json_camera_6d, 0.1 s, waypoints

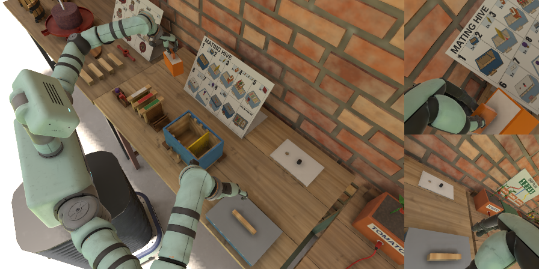R 78 196 838, 0 53 85, 100 -7 4, 81, tips 13 -10 103, 18 89 104, 3 90 105. L -146 -395 1262, 1 53 85, -90 37 -22, 7, tips 14 -33 105, 18 -52 106, 3 -52 106. Base. Camera 1071, 0 -53 -85
{"right": {"position": [0.078, 0.196, 0.838], "rotation": [-0.081, -0.843, 0.532, 0.997, -0.071, 0.040], "gripper": 0.081, "thumb": [0.013, -0.010, 0.103], "index": [0.018, 0.089, 0.104], "middle": [0.003, 0.090, 0.105]}, "left": {"position": [-0.146, -0.395, 1.262], "rotation": [0.433, 0.760, -0.485, -0.901, 0.371, -0.224], "gripper": 0.007, "thumb": [0.014, -0.033, 0.105], "index": [0.018, -0.052, 0.106], "middle": [0.003, -0.052, 0.106]}, "base": [0.000, 0.000, 0.000]}

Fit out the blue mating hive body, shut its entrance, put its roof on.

{"right": {"position": [0.079, 0.197, 0.838], "rotation": [-0.081, -0.844, 0.531, 0.997, -0.071, 0.041], "gripper": 0.081, "thumb": [0.013, -0.010, 0.103], "index": [0.018, 0.089, 0.104], "middle": [0.003, 0.090, 0.105]}, "left": {"position": [-0.110, -0.327, 1.165], "rotation": [0.132, 0.837, -0.531, -0.991, 0.121, -0.056], "gripper": 0.000, "thumb": [0.014, -0.049, 0.099], "index": [0.018, -0.043, 0.103], "middle": [0.004, -0.044, 0.103]}, "base": [0.000, 0.000, 0.000]}
